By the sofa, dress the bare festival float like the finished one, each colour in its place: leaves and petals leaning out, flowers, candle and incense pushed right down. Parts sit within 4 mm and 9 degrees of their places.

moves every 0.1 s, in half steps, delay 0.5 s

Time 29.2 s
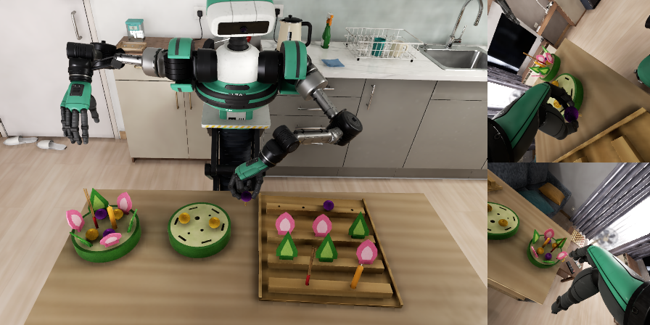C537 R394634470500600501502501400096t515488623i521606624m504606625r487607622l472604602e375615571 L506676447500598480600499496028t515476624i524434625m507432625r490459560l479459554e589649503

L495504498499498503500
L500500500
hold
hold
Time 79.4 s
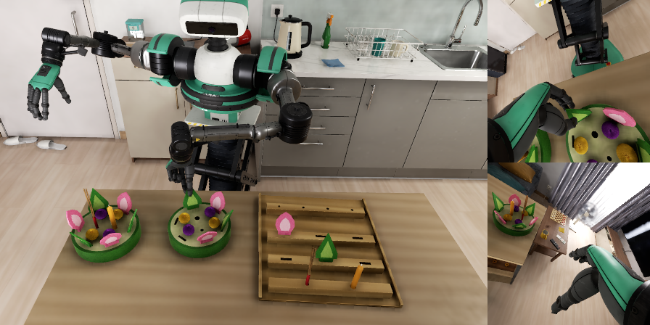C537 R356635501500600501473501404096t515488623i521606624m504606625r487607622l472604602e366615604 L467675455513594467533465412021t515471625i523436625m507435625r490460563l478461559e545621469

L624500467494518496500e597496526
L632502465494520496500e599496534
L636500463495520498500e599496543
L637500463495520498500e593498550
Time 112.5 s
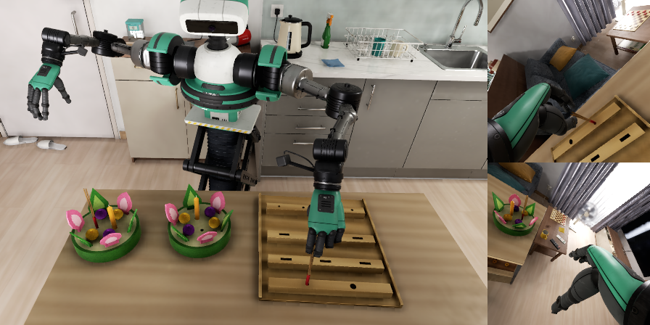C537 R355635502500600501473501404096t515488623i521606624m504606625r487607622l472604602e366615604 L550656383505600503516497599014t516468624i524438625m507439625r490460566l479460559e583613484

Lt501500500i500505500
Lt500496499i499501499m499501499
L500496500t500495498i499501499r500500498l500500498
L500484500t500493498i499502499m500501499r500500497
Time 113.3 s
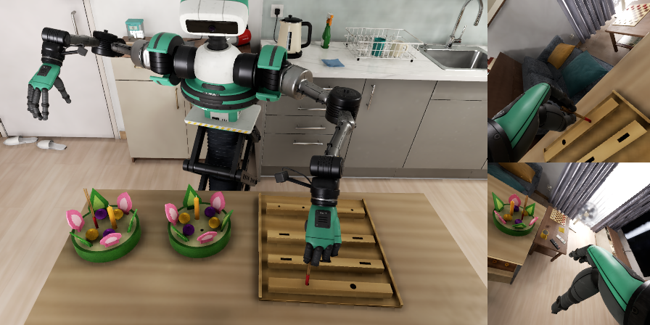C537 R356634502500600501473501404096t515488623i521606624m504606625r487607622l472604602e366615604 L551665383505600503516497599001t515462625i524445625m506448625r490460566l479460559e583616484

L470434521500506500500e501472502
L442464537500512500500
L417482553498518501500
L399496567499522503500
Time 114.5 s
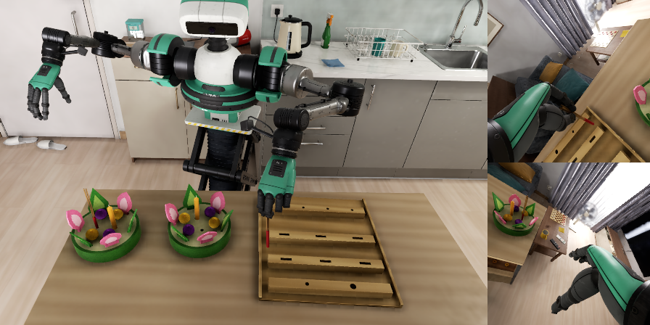C537 R356634502500600501473501404096t515488623i521606624m504606625r487607622l472604602e366615604 L518643403504600500539499592000t515461624i524445626m506449625r490459561l479460555e584609485

L427550546501516502500e473514482
L457552525501510502500
L481542511
L495522504
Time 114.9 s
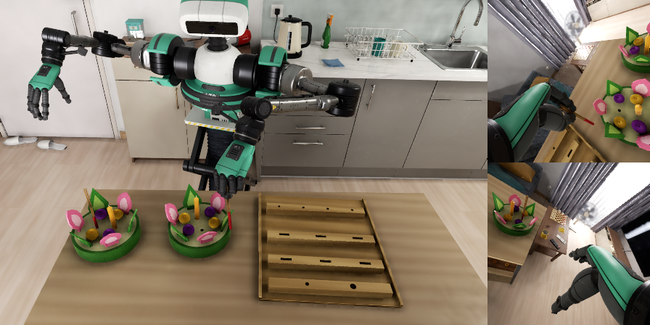C537 R356634502500600501473501404096t515488623i521606624m504606625r487607622l472604602e366615604 L493644419501600500555500584000t515461624i524445626m506449625r490459561l479460555e578608481

hold
hold
hold
L504502498498500505500
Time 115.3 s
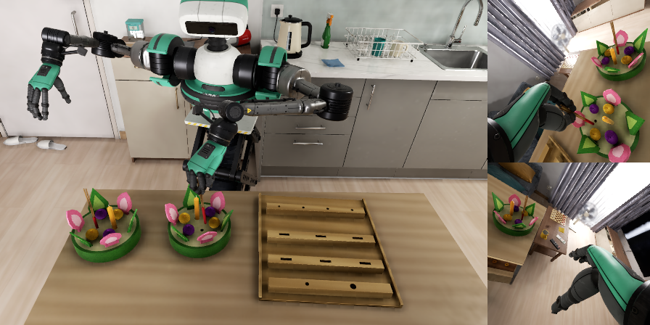C537 R355635501500600501473501404096t515488623i521606624m504606625r487607622l472604602e366615604 L480653427501600500563500578000t515461624i524445626m506449625r490459561l479460555e574611478

L505502497497500508500
L507502497495500509500
L507502497495500509500
L504504500
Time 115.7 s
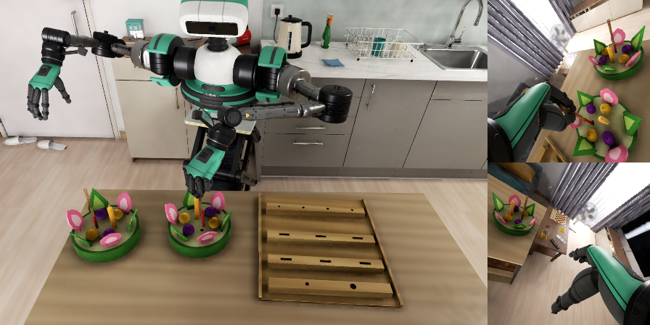C537 R356634502500600501473501404096t515488623i521606624m504606625r487607622l472604602e366615604 L480655427500600500563500578000t515461624i524445626m506449625r490459561l479460555e574611478

L502504499
L500504500
L500506500
L500510500
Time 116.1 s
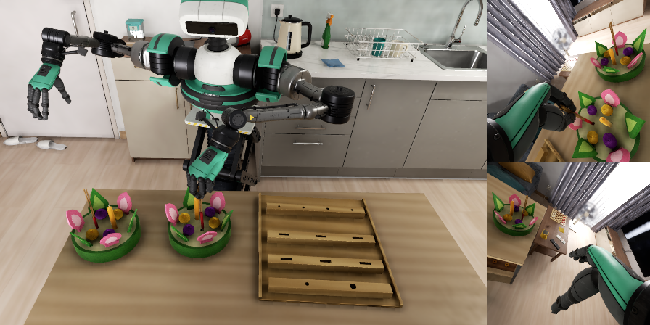C537 R356634502500600501473501404096t515488623i521606624m504606625r487607622l472604602e366615604 L481656427494600497563506577000t515461624i524445626m506449625r490459561l479460555e578613480

L500514500
hold
hold
L500502500
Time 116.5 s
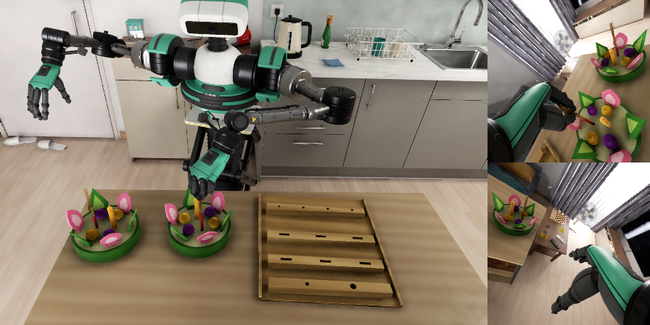C537 R355635502500600501473501404096t515488623i521606624m504606625r487607622l472604602e366615604 L481657426494600497563506577000t515461624i524445626m506449625r490459561l479460555e578613480

hold
Lt500497499i500503499r500500499
L500500500t500499500i500501500r500500499
Lt500501500i500499500m500499500r500500501
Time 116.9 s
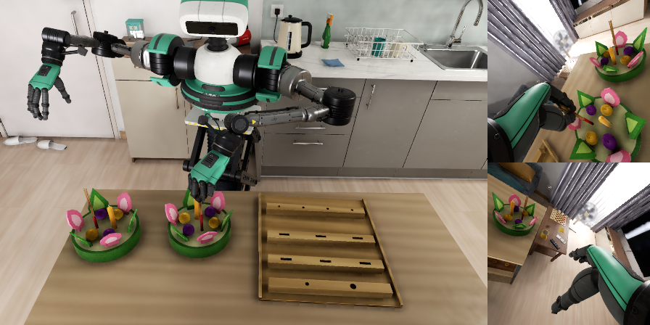C537 R356634502500600501473501404096t515488623i521606624m504606625r487607622l472604602e366615604 L481658427494600497563506577000t515461624i524445626m506449625r490459561l479460555e578614480

Lt500502500i499498500m500498500r500500501
Lt500502500i499498500m500497500
Lt500503500i500497500m500497500
L500496500t500506500i500495499m500492500l500500501
L500486500t500507500i500492499m500487500r500500502l500500502
L498472501501500497500i500495499m500490500
L496454502504500494500i500498500m500495500l500500502
L496440502505500491500t501501500r499500502l500500502
L496446502503500492500e480470492
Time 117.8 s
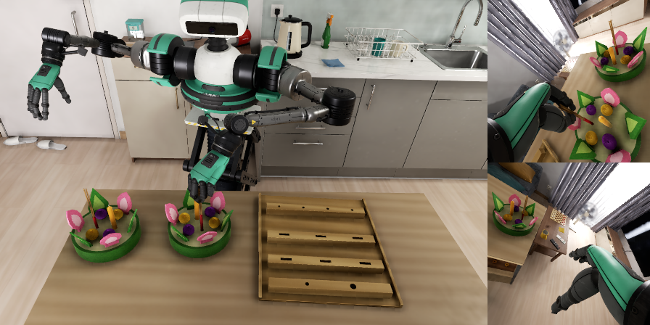C537 R356634502500600501473501404096t515488623i521606624m504606625r487607622l472604602e366615604 L481658426494600497563506577004t514464624i523442626m506447625r491459562l479460555e578614480

L496460502502500495500r500500502e487474495
L498478501l501500501
hold
hold
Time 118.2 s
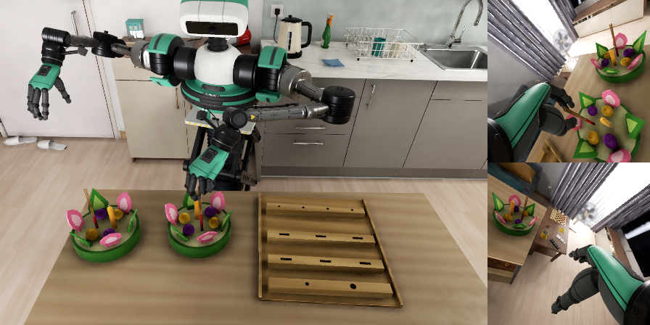C537 R356634502500600501473501404096t515488623i521606624m504606625r487607622l472604602e366615604 L481651427496600499563503578019t514470624i523436625m506436625r491459564l478460558e576611479

hold
L500502500t500496500i500504500m500504500
hold
L500504500t500496500i500504500
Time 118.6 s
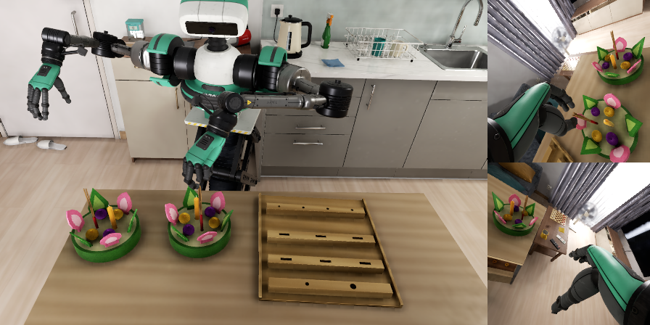C537 R355634502500600501473501404096t515488623i521606624m504606625r487607622l472604602e366615604 L480644427500600500563500578019t515470624i523437625m506436625r490459566l479460559e574607479

Lt500496500i500504500m500504500
L500502500t500496500i500504500
L499502498t500496500i500504500m500504500
L499508498t500496500i500505500m500504500
L500514500t500496500i500505500m500504500
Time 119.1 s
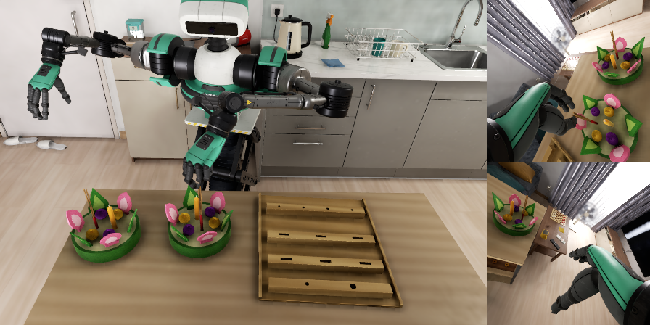C537 R356634502500600501473501404096t515488623i521606624m504606625r487607622l472604602e366615604 L480645427500600500563500578012t515467624i523440625m506439625r490459566l479460559e574607478

L501520502t500496500i500505500m500504500
L500522500t500496500i500503500m500504500
L502526499t500498499i500501499m500500499
L502530499t500495498i499502499m500502499r500500497l500500498
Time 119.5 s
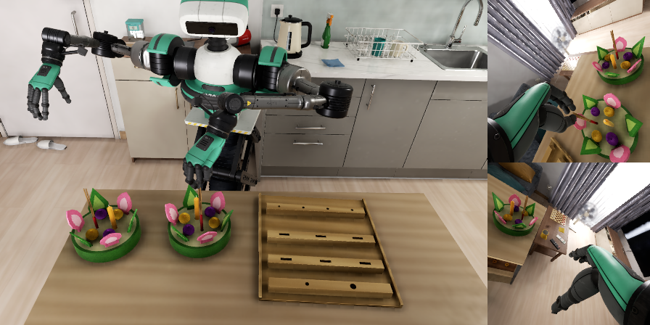C537 R356634502500600501473501404096t515488623i521606624m504606625r487607622l472604602e366615604 L480645426500600500563500578004t515462624i524444625m506443625r490459566l479460559e574608478

L502528499
L502522499m500503499l500500497
Lr500500497
Lm500502499l500500498
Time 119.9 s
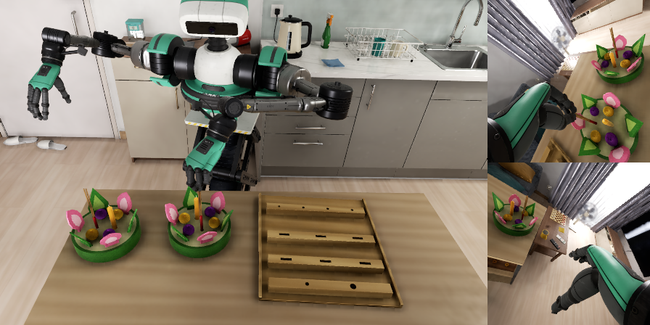C537 R356634502500600501473501404096t515488623i521606624m504606625r487607622l472604602e366615604 L480649427499600499563501577000t516460625i524449626m506446626r490459566l479460559e574609478

hold
Lr499499498l500499498
L500502500t499497499i500501499
L500490500t500499500m500501500r500500499l501500500
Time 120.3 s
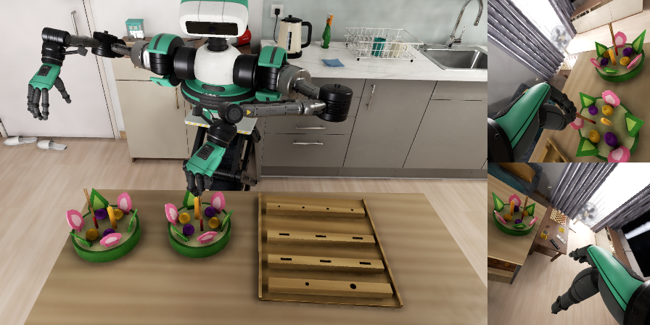C537 R356635502500600501473501404096t515488623i521606624m504606625r487607622l472604602e366615604 L480652426499600500563501578000t516459624i523449625m506445625r490459563l479460557e574611478

L500468500t500501500i500499500m500499500r501501501l500501501
L506434504t500502500i500498500m500498500
L514410511t500506500i501493500m500494500r500500502l500500502e503464507
L528414522t500511500i500487500m500489500r499500502l500500502
L541436529t500516500i500485500m500485500
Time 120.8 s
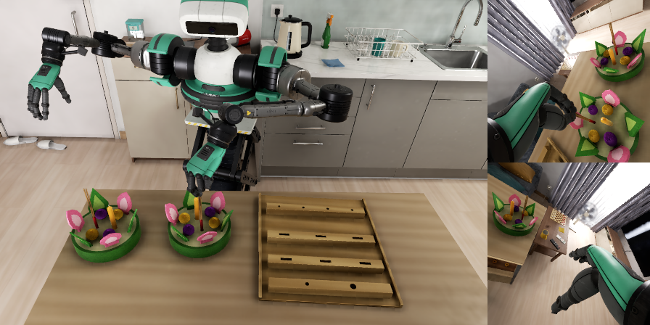C537 R356634502500600501473501404096t515488623i521606624m504606625r487607622l472604602e366615604 L480652427500600500563500578000t516459624i524448625m506445625r490459560l478459554e574610478

L547466533t500519500i499482500m500483500r500500502l500500502
L544486532t500517500i500484500m500485500r500500502
L534498524m500491500r500500502
L520502515r500500502l501500501
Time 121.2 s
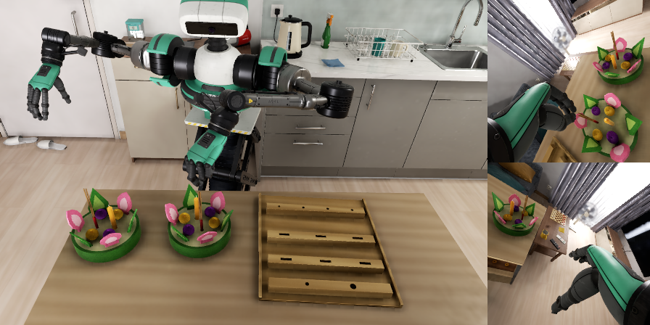C537 R355635501500600501473501404096t515488623i521606624m504606625r487607622l472604602e366616604 L482638428499600500563501578004t515462624i524445625m506442625r491460562l478460556e576605480

L511502508
hold
L500500500l500501501
hold
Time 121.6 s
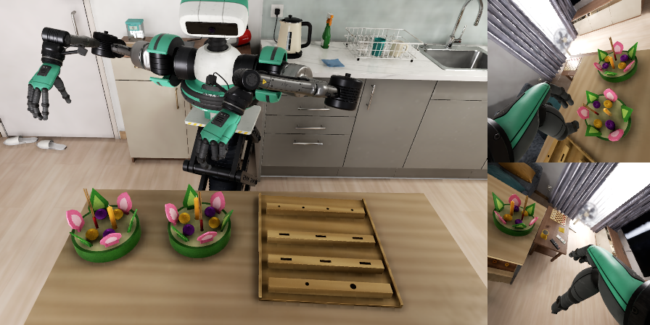C537 R356634502500600501473501404096t515488623i521606624m504606625r487607622l472604602e366616604 L491632434499600499563501578044t515482624i524424625m506423625r490460564l478460558e584605486

hold
hold
hold
hold
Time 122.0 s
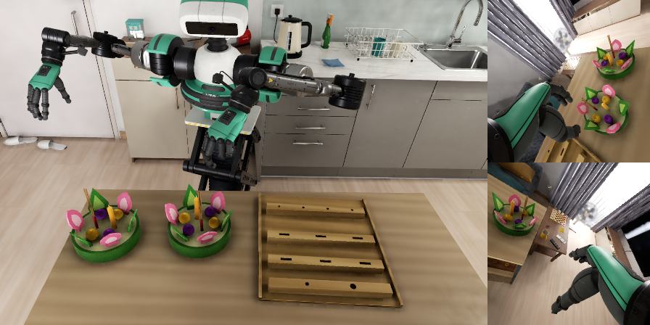C537 R355634502500600501473501404096t515488623i521606624m504606625r487607622l472604602e366616604 L493632436500600500563501578050t515486624i524421625m506421625r490460566l479460559e585605487

hold
hold
hold
hold
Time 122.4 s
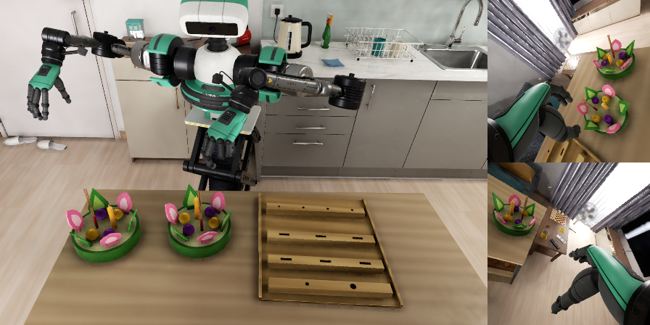C537 R356634502500600501473501404096t515488623i521606624m504606625r487607622l472604602e366616604 L493632436500600500563500578050t515486624i524421625m506421625r490460566l479461560e585605487

hold
hold
hold
hold
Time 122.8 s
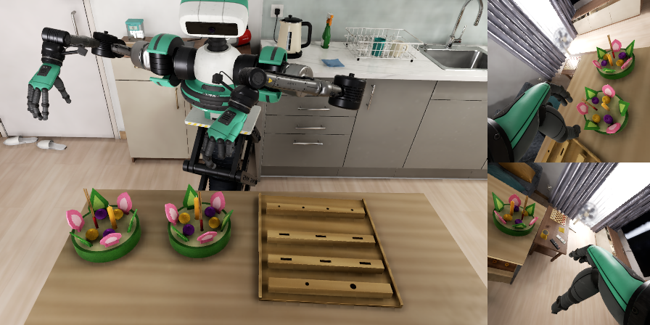C537 R356634502500600501473501404096t515488623i521606624m504606625r487607622l472604602e366616604 L493632436500600500563500578050t515486624i524421625m506421625r490460566l479461560e585605487

done
